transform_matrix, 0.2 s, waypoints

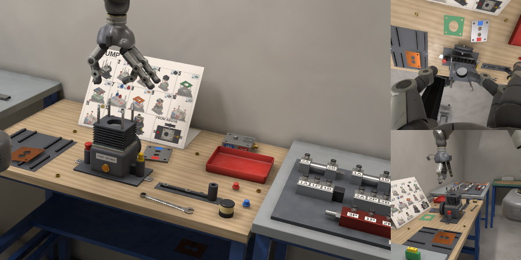R 591 -52 1058, 0 -1 -100, 31 -95 0, 66, tips 0 -55 176, 30 125 157, 0 34 163, -30 124 157. Base. Camera -695 -1052 1596, 81 44 -39, 51 -86 9
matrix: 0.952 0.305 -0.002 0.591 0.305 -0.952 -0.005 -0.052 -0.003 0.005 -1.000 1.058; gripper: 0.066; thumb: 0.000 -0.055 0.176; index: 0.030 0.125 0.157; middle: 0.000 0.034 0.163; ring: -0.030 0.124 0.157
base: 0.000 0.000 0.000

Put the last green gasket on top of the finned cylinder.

matrix: 0.771 0.636 0.004 0.604 0.636 -0.771 -0.003 -0.042 0.001 0.005 -1.000 1.057; gripper: 0.051; thumb: 0.000 -0.045 0.170; middle: 0.000 0.028 0.160
